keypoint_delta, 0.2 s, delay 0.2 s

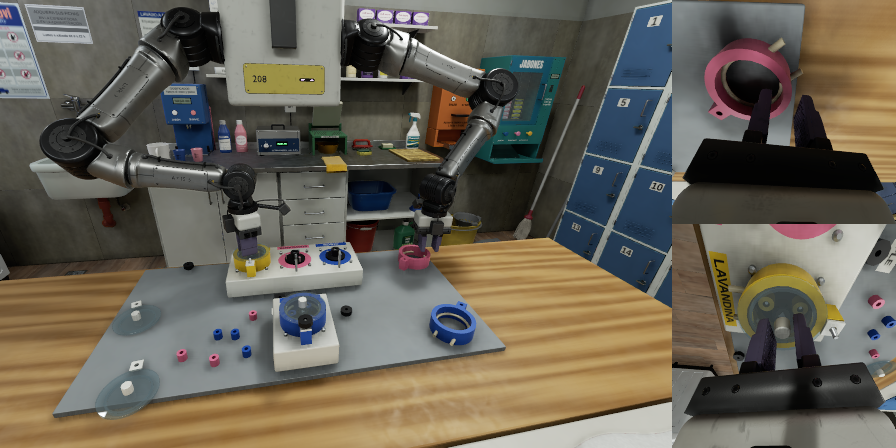R -216 391 694, 0 100 0, 51 0 -86, 23. L 282 436 807, 0 100 0, 100 0 3, 29. Base. Camera 504, 1 42 91, 100 -2 0

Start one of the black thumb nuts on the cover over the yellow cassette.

R503473498498501500500501501 B500500500
